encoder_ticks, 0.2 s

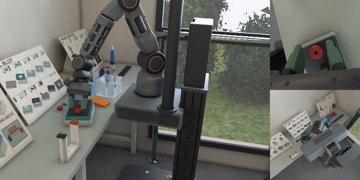R joints -38 19 131 54 26 74, 320 283 93, -3 42 -91, 100 9 1, 46. Torso joints 489. Base. Camera -199 1250 605, 24 -90 -37, -96 -27 4
1620,2264,3538,2659,2340,2891,46,489,0,0,2048

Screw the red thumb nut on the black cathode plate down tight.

1619,2256,3533,2622,2348,2811,46,489,0,0,2048
